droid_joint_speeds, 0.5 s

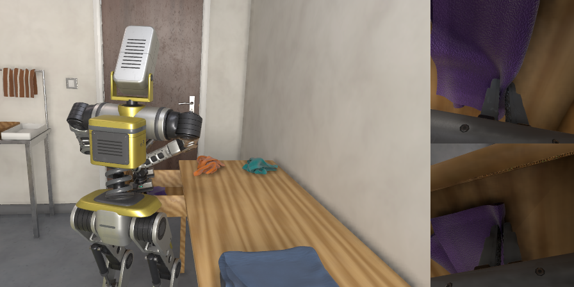R joints 66 -13 -120 69 -110 70 73, 326 79 654, 7 -16 -99, -36 92 -17, 6. L joints 49 26 -72 64 63 -65 -123, 502 147 654, 6 -16 -98, -36 92 -18, 10. Torso joints 377. Base. Camera -1083 -563 1363, 95 20 -24, 22 -97 5

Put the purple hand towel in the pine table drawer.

[-0.02, 0.00, -0.01, -0.02, -0.01, -0.02, -0.01, 0.93, 0.00, -0.01, 0.00, -0.01, 0.00, 0.01, -0.01, 0.95, 0.000, 0.000, 0.000, 0.000]
